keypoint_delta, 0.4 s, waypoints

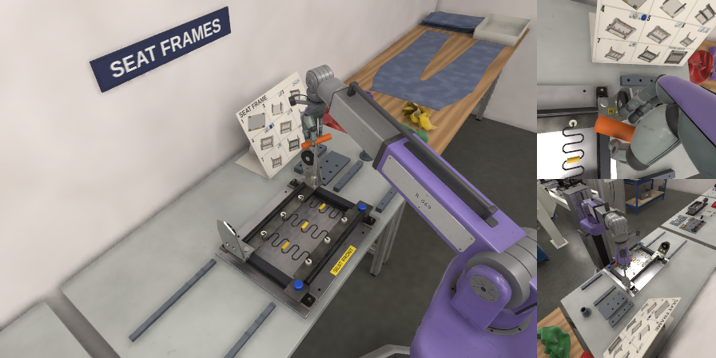R 111 727 969, 10 89 -45, -19 46 87, 35, tips 15 22 122, 21 72 123, 4 72 123, -13 73 120, -27 75 108. Base. Camera 999, -3 68 74, 100 4 0

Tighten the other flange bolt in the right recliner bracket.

R547500507368498524452502512t500499500i500500500m500499500r500500500l500500500 B500500500
